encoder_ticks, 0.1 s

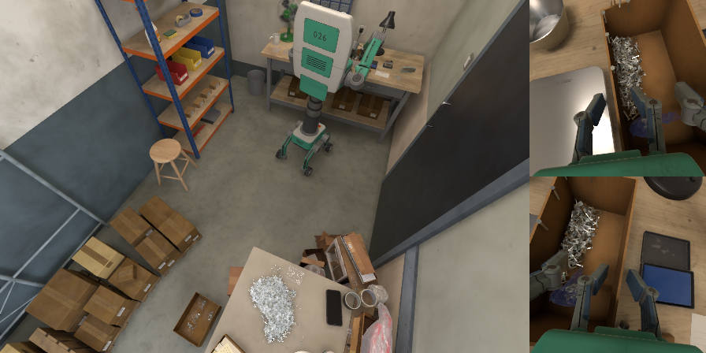R joints 124 -6 20 81 114 13 59, 701 -83 116, 59 16 -79, 26 -97 0, 31. L joints 112 -6 47 71 86 56 97, 679 24 115, 60 16 -79, 26 -97 0, 42. Torso joints 226. Base. Camera -1672 -749 1428, 43 35 -83, 63 -78 0
3459,1977,2280,2965,3341,2194,2717,31,3324,1979,2581,2861,3021,2681,3157,42,226,0,0,2048

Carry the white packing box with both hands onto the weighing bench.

3459,1977,2280,2964,3341,2194,2717,42,3324,1980,2581,2861,3022,2681,3156,42,226,0,0,2048
